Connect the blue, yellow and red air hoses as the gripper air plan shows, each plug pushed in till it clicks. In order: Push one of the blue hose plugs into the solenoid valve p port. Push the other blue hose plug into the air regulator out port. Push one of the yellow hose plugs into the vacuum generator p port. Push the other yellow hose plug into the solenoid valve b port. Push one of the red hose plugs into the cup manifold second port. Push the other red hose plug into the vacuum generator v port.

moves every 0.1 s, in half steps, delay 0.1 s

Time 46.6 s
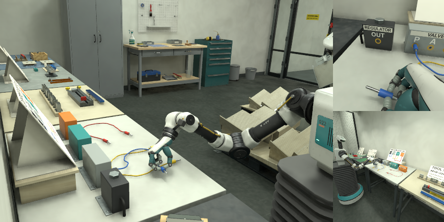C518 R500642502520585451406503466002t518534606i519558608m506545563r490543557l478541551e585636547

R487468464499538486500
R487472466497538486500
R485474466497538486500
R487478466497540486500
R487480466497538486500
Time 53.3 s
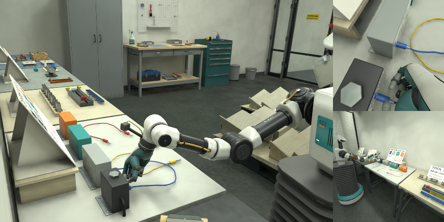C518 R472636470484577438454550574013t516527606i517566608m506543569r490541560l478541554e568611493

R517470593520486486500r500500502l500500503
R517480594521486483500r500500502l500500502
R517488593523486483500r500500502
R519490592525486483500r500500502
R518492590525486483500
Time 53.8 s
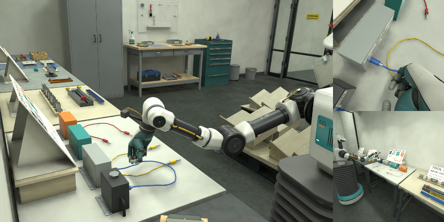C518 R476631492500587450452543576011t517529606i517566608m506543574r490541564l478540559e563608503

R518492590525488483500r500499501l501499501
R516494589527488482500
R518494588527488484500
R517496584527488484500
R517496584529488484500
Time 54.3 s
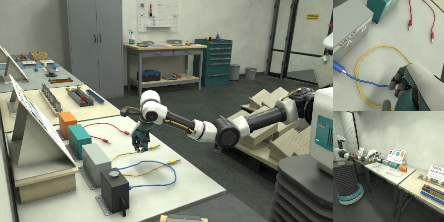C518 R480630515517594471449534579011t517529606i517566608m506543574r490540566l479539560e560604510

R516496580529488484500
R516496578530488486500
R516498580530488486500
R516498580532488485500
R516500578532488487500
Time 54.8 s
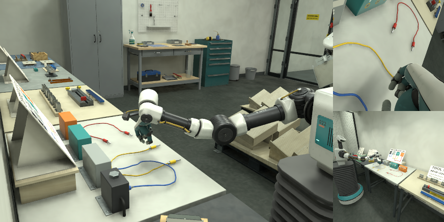C518 R483630534530595493445523581011t517529606i517566608m506543574r490540566l479539560e559603516

R513500577532488487500
R513504577532488487500
R515506576530488488500
R514512569529490490500
R513514556523490493500
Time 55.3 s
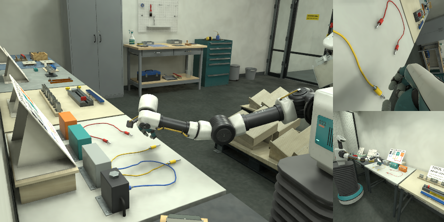C518 R487631556541588523439508579011t517529606i517566608m506543574r490540566l479539560e560606521

R509516537516494497500
R508516521510496498500
hold
hold
hold
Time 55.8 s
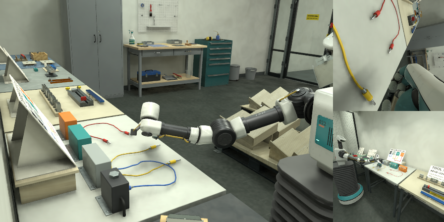C518 R488635565543583536435500576011t517529606i517566608m506543574r490540566l479539560e562611525

hold
hold
R504512499
R504528499500502500500
R506548501500504500500
R506554501
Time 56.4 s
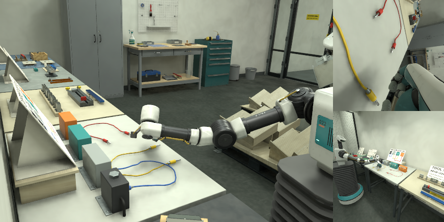C518 R488639565543583536435501576011t517529606i517566608m506543574r490540566l479539560e562612525

R508552500
R506540499
R504524499
R504512499
hold
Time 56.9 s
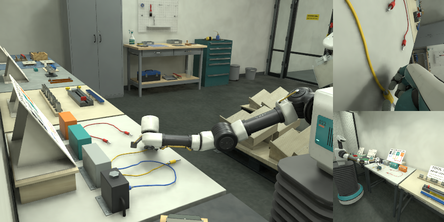C518 R489650565543583535436500577011t517529606i517566608m506543574r490540566l479539560e564615524

R504498499
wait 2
Rt500505500i501495500
hold
Ri501495500
Ri500495500
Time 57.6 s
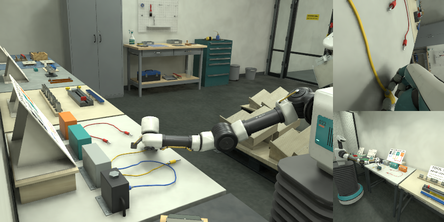C518 R489650566543583535436500577005t517533606i518562608m506543574r490540566l479539560e564615525

Ri500497500
Rt500499499i500498499l500500499
Rt501502498i501497497m500500497r500500497l500500497
hold
Rt501505498i501495498m500500497r500500497l501500497
Rm500500497r500500497l501501497
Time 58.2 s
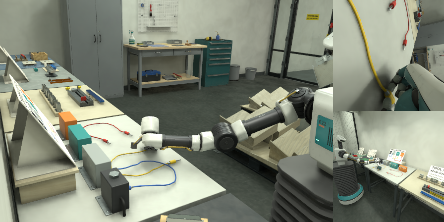C518 R489650566543583535436500577004t518533606i518559607m506543572r490540564l479539558e564615525

Rt500504499m500500497r500500497
Rm500500497r500500497l500500498
Rm500500497r500500497l500500498
R502494500t500505497i501494497m500500497
R504484499t501510495i502489495r500501499l500501499
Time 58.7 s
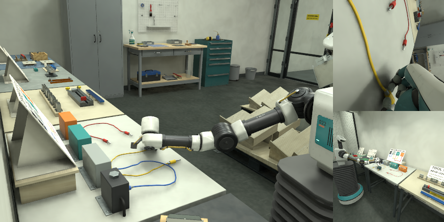C518 R489650566543583535436500577003t518533606i519559608m507543567r491540559l479540554e564615524

R504470497t501514492i503486492m500501498r499501499l500501499
R505454495500490498500t501510495i502489494m500501498r499501498l500501499
R506444491499478496500t500508496i502491495m500501498l500501499
R509450486499468494500m500501498r500501499l500501499
R511460484498462492500r500502499l500501499
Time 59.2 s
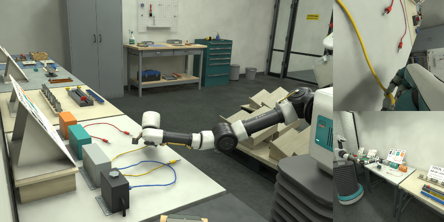C518 R489643565542583538432501573003t518533606i519558608m507544564r490541557l478541552e565616525

R511470484498460492500
R511474484498460492500
R511478484498460492500
R511482484500458492500
R509484486500460492500
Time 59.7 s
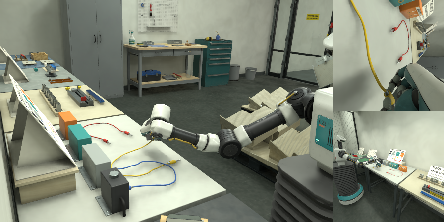C518 R491636562533581549412507547004t518533606i519559608m507545562r490542556l478542551e570624528

R511484485500460492500
R512484487500460492500
R512486487500458492500
R510488488498458492500
R512488487499460494500
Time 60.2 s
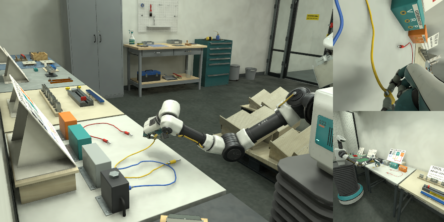C518 R492634559520579559402513515004t518533606i519559608m507545562r490542556l478542551e575629531

R512486487501460494500
R512488489501460494500
R510486490500458492500
R511488492500460492500
R510488490501460494500t501509495i502490494
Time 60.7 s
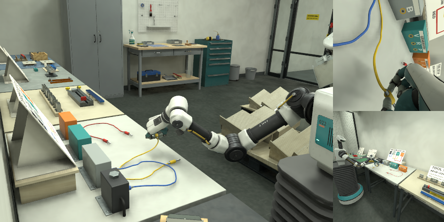C518 R494632557503578563404519481004t518533606i519559608m507545562r490542556l478542551e579632538

R511490492501460494500t500508496i501491495
R511488492501458494500
R511486494501458494500t500509495i502490494
R509488492501458494500t500508496i502491495
R509486492501460494500t500510495i502489494
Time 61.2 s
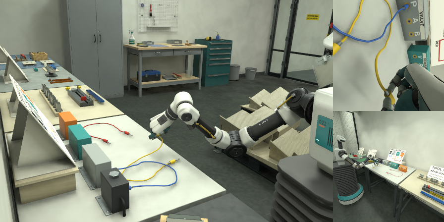C518 R495630555486577562417525450004t518533606i518559608m507545562r490542556l478542551e582632547

R509488492501460494500t501512494i502487492
R507486494501460494500t501510495i502489493r500501499
R507486494501458494500t501509495i502490494
R507486494501458494500t501511494i503488493
R507486494501458496500t501513493i503486491
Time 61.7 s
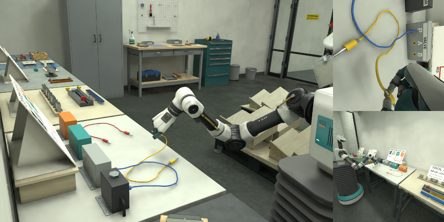C518 R496627553470577556440530426004t518533606i518559608m507545562r490543556l478542551e583628558

R505486495501460496500t501515492i502485490
R505490497503464495500t502516491i501484488
R504492497503470495500t502512493i501487491
R504498497502480498500t502508496i501491494m500500499l500500499
R502500498500486500500t501508496
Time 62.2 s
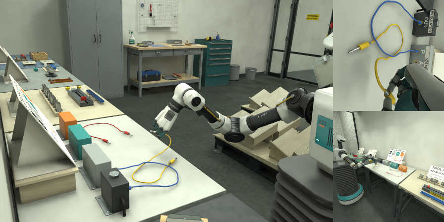C518 R496626552457578546467534412003t517534606i518559608m507545562r490543556l478542551e585623566

hold
Rm500500501l500500501
hold
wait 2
B499497502
B498494504
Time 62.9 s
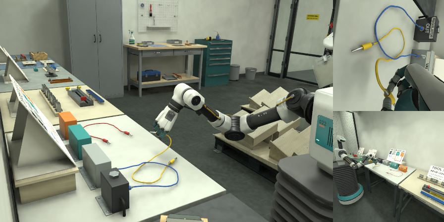C518 R496626552454578543472534410003t518534606i519559608m507545563r490543555l478542551e585622568

B497491506
B496489508
B495485510
R504496497 B494482512
B493480514
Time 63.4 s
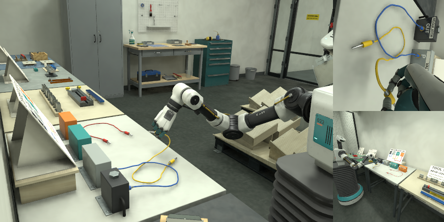C518 R494626553454578542474534409003t518534606i519559608m507545563r490543555l478542551e584622572

B492477516
B491474517
B490471519
B489469521
B489466523
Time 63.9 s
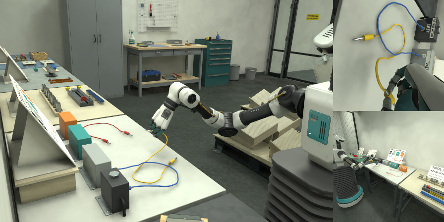C518 R491626556451578540479534408003t518534606i519559608m507545563r490543555l478542551e578622580

B488464524
B488462525
B487461527
B486458529
B486457529
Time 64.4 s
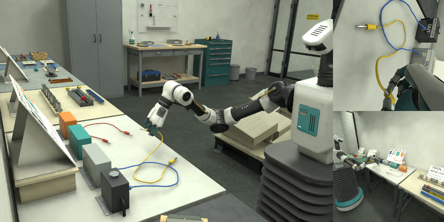C518 R485626560448578536487534407003t518534606i519559608m507545563r490543555l478542551e569622592

B486455530
B485454531
B484452532
B484451533
B484451533
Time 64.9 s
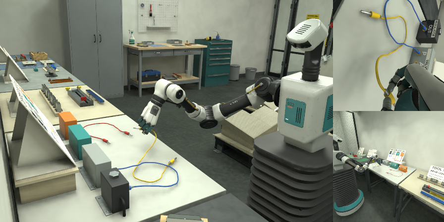C518 R475626565444578529498534406003t518534606i519559608m507545563r490543555l478542551e557622606

B484451533
B484449534
B484448534
B484449534
B484450534
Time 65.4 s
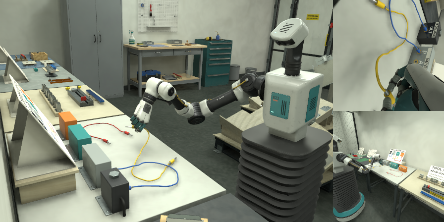C518 R465626569441578522510534406003t518534606i519559608m507545563r490543555l478542551e541622620

B484450534
B484450533
B484450534
B484451533
B484452532
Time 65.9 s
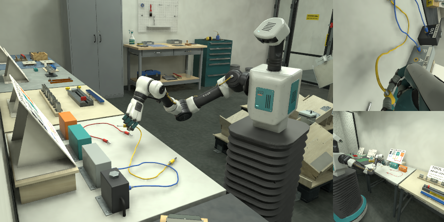C518 R455626572439578515521534408003t518534606i519559608m507545563r490543555l478542551e524622631

B484453532
B485455531
B486456530
B487458528
B487460527
